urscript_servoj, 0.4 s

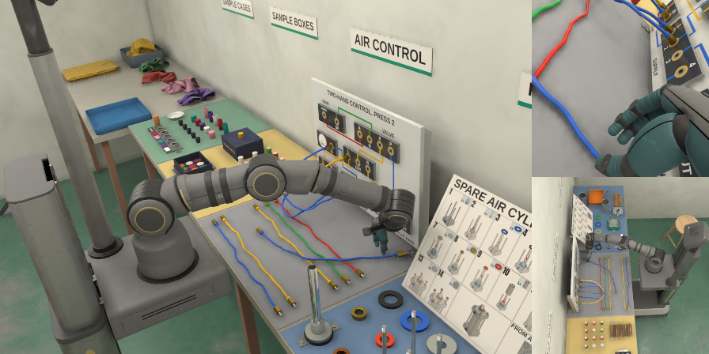R joints 22 74 -7 42 -134 -74 67, 585 -127 41, 0 0 -100, 33 95 0, 22, tips 13 22 104, 18 56 106, 3 57 106. Torso joints 581. Base. Camera -78 -1028 881, 33 81 -48, 89 -44 -12
servoj([0.3806, 1.2995, -0.1274, 0.7407, -2.3388, -1.2869, 1.1738])
rq_move(186)
set_thumb([0.013, 0.022, 0.104])
set_index([0.018, 0.056, 0.106])
set_middle([0.003, 0.057, 0.106])
set_torso([0.581])
set_base([0.000, 0.000, 0.0000])

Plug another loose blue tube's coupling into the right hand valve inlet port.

servoj([0.3903, 1.4249, -0.1291, 0.6182, -2.3235, -1.2880, 1.1733])
rq_move(185)
set_thumb([0.012, 0.022, 0.104])
set_middle([0.004, 0.057, 0.105])
